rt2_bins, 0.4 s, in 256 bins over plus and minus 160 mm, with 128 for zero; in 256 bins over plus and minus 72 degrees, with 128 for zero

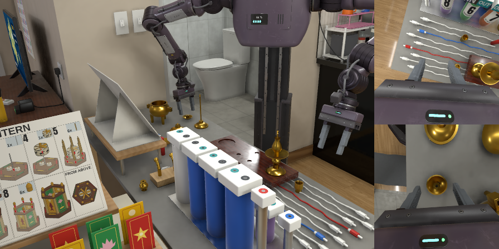R -119 -446 47, 9 15 -99, 87 -49 0, 72. L 491 247 213, 36 -21 -91, -50 -87 0, 50. Base. Camera 1552 199 733, -86 -33 -39, -34 94 -5

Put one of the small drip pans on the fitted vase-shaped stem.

0 128 129 108 128 128 128 182 128 128 128 128 128 128 138 128 128 128
